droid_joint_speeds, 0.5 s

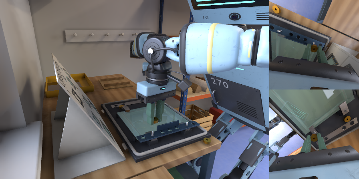R joints 122 38 -75 122 -84 103 -161, 420 -144 103, 0 -1 -100, 91 -42 0, 22. L joints 142 21 -104 86 107 -84 161, 559 83 107, 1 0 -100, 99 15 1, 22. Torso joints 309. Base. Camera 812 467 372, -41 -84 -35, -90 43 1

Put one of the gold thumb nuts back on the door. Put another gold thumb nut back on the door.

[-0.08, 0.06, -0.02, 0.05, -0.08, -0.05, -0.07, 1.00, -0.05, -0.03, -0.03, 0.00, -0.05, 0.05, 0.10, 1.00, 0.000, 0.000, 0.000, 0.000]
